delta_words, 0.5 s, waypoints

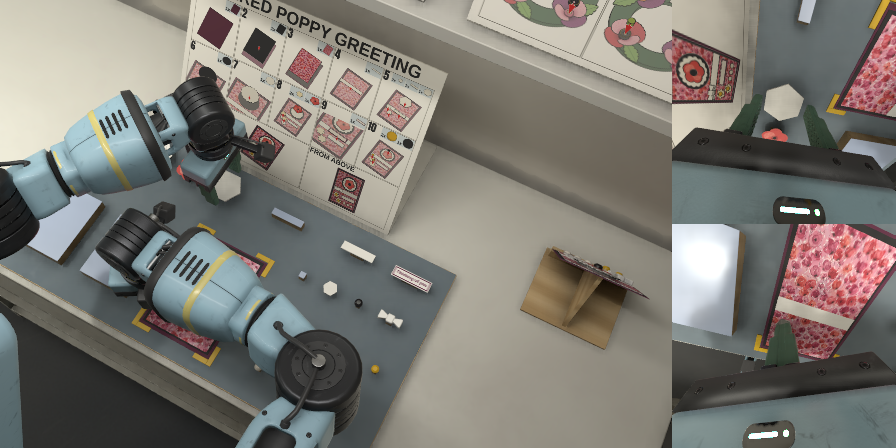R -259 1071 370, 0 100 0, 100 0 3, 0. L -185 1064 567, -1 100 0, -48 0 -88, 59. Base. Camera 1107, 0 91 42, 100 0 0

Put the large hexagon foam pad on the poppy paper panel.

R right 98 up 16 away 7 tipaway 0 open 30 L right 1 down 7 tipaway 0 close 10 B500500500
